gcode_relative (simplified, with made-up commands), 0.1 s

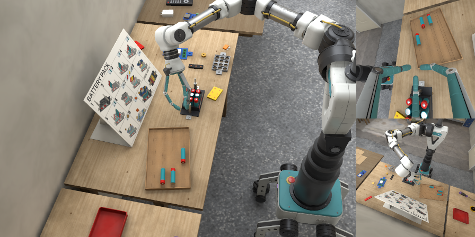R 605 -40 920, -27 52 -81, 74 -43 -52, 27, tips 0 -20 200, 17 10 199, -17 10 200. Base. Camera 380 973 2176, 15 -60 -79, -98 -17 -6

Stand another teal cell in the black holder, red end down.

G91 G1 X-2.4 Y22.0 Z-5.6 A2.9 B-6.9 C7.8 S26.5
